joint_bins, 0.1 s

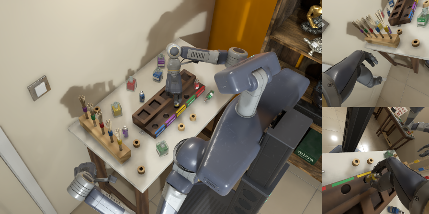R joints 42 70 -77 84 106 -101 -87, 410 -147 96, -1 -2 -100, -67 75 0, 20, tips 15 29 124, 23 65 125, 6 64 125, -10 42 56, -22 42 51. L joints 92 59 -58 97 87 -96 -44, 383 418 143, 0 -1 -100, -77 64 -1, 43, tips 15 -18 124, 24 -76 125, 6 -76 125, -10 -40 66, -22 -39 60. Torso joints 532. Base. Camera -169 692 1382, 38 -47 -80, -77 -64 1

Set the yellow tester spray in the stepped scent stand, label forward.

128 127 127 127 127 129 127 15 128 128 128 128 128 128 128 128 128 128 128 128 128 128 128 128 128 128 128 128 128 128 113 128 128 128 128 128 128 128 128 128 128 128 128 128 128 128 128 128 128 128
